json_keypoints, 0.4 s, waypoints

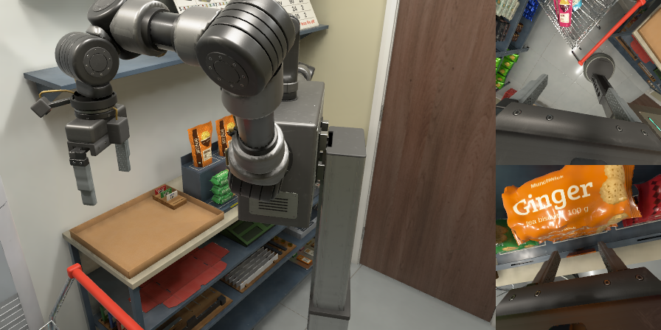R 239 -605 915, 34 -17 -93, -46 -89 -1, 72. L 296 447 1474, 0 0 -100, 0 -100 0, 110. Base. Camera -71 1017 1822, 19 -87 -45, -98 -21 0
{"right": {"points": [198.5, -585.2, 1026.2, 259.9, -564.1, 915.3, 217.9, -645.9, 914.7]}, "left": {"points": [296.5, 446.9, 1594.4, 296.5, 381.9, 1474.3, 296.4, 511.9, 1474.4]}, "base": [0.0, 0.0, 0.000]}

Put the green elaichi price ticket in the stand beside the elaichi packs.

{"right": {"points": [193.0, -520.4, 1060.0, 280.4, -493.5, 968.7, 238.5, -578.5, 953.9]}, "left": {"points": [295.2, 447.6, 1594.4, 295.2, 382.6, 1474.4, 295.1, 512.6, 1474.4]}, "base": [0.0, -0.1, 0.000]}
